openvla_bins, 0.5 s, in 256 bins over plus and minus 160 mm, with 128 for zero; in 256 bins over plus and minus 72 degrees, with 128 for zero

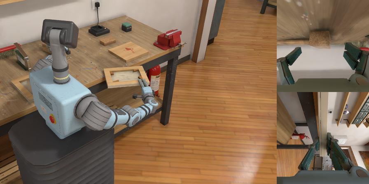R 22 -54 1773, -22 -58 78, 5 -81 -58, 20. L -558 -316 1971, -60 8 80, -72 37 -58, 120. Camera 1005, 5 -81 -59

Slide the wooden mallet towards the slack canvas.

128 128 128 128 128 128 3 120 134 153 129 132 131 255
